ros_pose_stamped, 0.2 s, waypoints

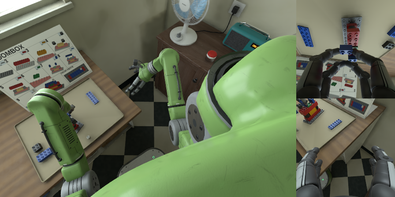R 500 -193 912, 41 58 -71, 81 -58 0, 126, tips 18 -74 146, 18 74 147, -18 74 147, -18 -74 147. L 509 179 914, 38 18 -91, -41 91 1, 25, tips 18 21 146, 18 -20 146, -18 -4 145, -18 5 146. Base. Camera 86 -35 1534, 39 -25 -89, -54 -84 0
right_pose: {position: {x: 0.5000, y: -0.1935, z: 0.9121}, orientation: {x: -0.822, y: -0.421, z: -0.340, w: 0.176}}
right_gripper: {position: 0.1261}
right_thumb: {thumb_x: 0.0185, thumb_y: -0.0743, thumb_z: 0.1463}
right_index: {index_x: 0.0184, index_y: 0.0738, index_z: 0.1467}
right_middle: {middle_x: -0.0184, middle_y: 0.0739, middle_z: 0.1468}
right_ring: {ring_x: -0.0184, ring_y: -0.0739, ring_z: 0.1468}
left_pose: {position: {x: 0.5092, y: 0.1792, z: 0.9138}, orientation: {x: -0.204, y: 0.955, z: 0.052, w: 0.210}}
left_gripper: {position: 0.0250}
left_thumb: {thumb_x: 0.0184, thumb_y: 0.0209, thumb_z: 0.1459}
left_index: {index_x: 0.0184, index_y: -0.0201, index_z: 0.1457}
left_middle: {middle_x: -0.0184, middle_y: -0.0041, middle_z: 0.1452}
left_ring: {ring_x: -0.0184, ring_y: 0.0054, ring_z: 0.1455}
base: {forward: 0.0000, left: 0.0000, turn_left: 0.000}

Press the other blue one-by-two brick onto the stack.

right_pose: {position: {x: 0.5000, y: -0.1935, z: 0.9122}, orientation: {x: -0.822, y: -0.421, z: -0.340, w: 0.176}}
right_thumb: {thumb_x: 0.0179, thumb_y: -0.0735, thumb_z: 0.1472}
right_index: {index_x: 0.0184, index_y: 0.0742, index_z: 0.1470}
right_middle: {middle_x: -0.0184, middle_y: 0.0738, middle_z: 0.1470}
right_ring: {ring_x: -0.0184, ring_y: -0.0738, ring_z: 0.1470}
left_pose: {position: {x: 0.4924, y: 0.1917, z: 0.9110}, orientation: {x: -0.248, y: 0.945, z: 0.065, w: 0.203}}
left_gripper: {position: 0.0102}
left_thumb: {thumb_x: 0.0184, thumb_y: -0.0050, thumb_z: 0.1340}
left_index: {index_x: 0.0184, index_y: 0.0164, index_z: 0.1269}
left_middle: {middle_x: -0.0184, middle_y: 0.0291, middle_z: 0.1218}
left_ring: {ring_x: -0.0184, ring_y: -0.0281, ring_z: 0.1221}
base: {forward: -0.0001, left: 0.0001, turn_left: 0.000}
